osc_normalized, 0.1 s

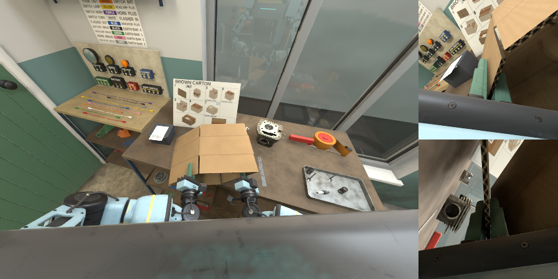R 451 -178 73, 100 -2 0, 2 72 69, 7. L 456 65 86, 100 0 -1, -1 -59 -81, 6. Base. Head -3 47. Camera 105 -4 652, 68 -3 -74, -5 -100 0

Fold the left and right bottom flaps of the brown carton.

[0.001, -0.002, -0.001, 0.000, 0.000, 0.000, 0.90, 0.000, 0.000, 0.000, 0.001, 0.005, 0.002, 0.91, 0.000, 0.000, 0.000, 0.000, 0.000]
